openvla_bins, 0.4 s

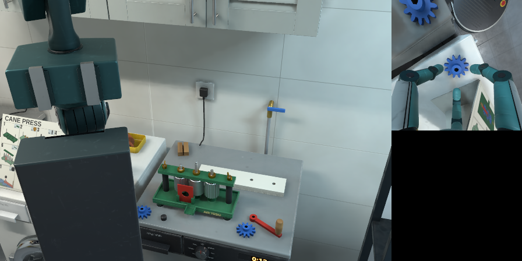R -345 236 1535, 2 84 54, -98 13 -18, 62, tips 0 -39 152, 34 19 152, -34 20 152. Base. Camera 1929, -2 -84 -54

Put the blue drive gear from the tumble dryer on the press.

129 138 134 128 128 128 86 128 135 128 123 125 128 134 124 128 128 128 128
